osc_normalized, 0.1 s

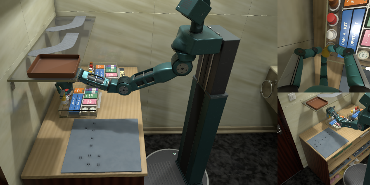R 732 -270 133, 29 -26 -92, -70 60 -39, 20, tips 0 -15 150, 19 11 152, -17 10 152. Base. Camera 592 1033 1014, -22 -79 -57, -97 24 4

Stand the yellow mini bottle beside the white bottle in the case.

[-0.002, 0.002, -0.017, 0.000, 0.000, 0.000, 0.93, 0.000, 0.000, 0.000, 0.000, 0.000, 0.000, 0.000, 0.000, 0.000, 0.000, 0.000, 0.000]
